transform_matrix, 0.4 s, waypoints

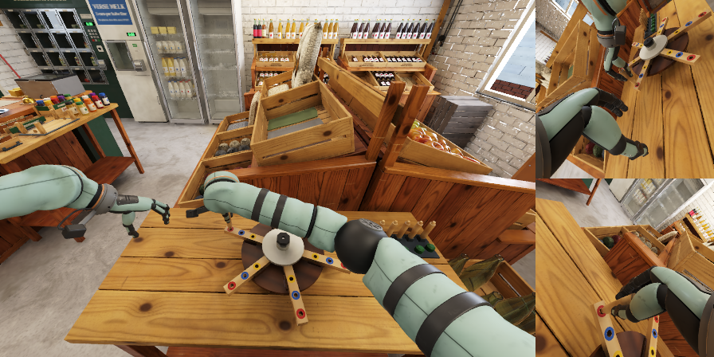R 538 132 953, -3 -1 -100, 98 17 -3, 8, tips 12 28 105, 18 50 106, 3 49 105. L 452 305 1012, 0 0 -100, -63 77 0, 58, tips 13 -3 105, 18 -75 105, 3 -75 105. Base. Head 1 32. Camera 134 4 1413, 79 1 -61, 1 -100 0
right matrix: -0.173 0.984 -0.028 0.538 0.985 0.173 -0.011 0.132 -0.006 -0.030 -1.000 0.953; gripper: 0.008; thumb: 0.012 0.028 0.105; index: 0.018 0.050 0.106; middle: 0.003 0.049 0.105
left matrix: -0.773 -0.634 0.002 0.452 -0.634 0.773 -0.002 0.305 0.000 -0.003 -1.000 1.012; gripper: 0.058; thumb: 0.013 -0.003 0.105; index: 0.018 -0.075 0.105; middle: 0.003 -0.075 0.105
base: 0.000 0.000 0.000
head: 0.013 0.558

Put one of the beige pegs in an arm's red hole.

right matrix: -0.173 0.985 -0.027 0.538 0.985 0.173 -0.011 0.133 -0.006 -0.029 -1.000 0.947; gripper: 0.000; thumb: 0.013 0.040 0.102; index: 0.017 0.043 0.103; middle: 0.004 0.043 0.103
left matrix: -0.773 -0.634 0.002 0.452 -0.634 0.773 -0.002 0.305 -0.001 -0.003 -1.000 1.012; gripper: 0.059; thumb: 0.013 -0.004 0.105; index: 0.017 -0.075 0.105; middle: 0.003 -0.074 0.106
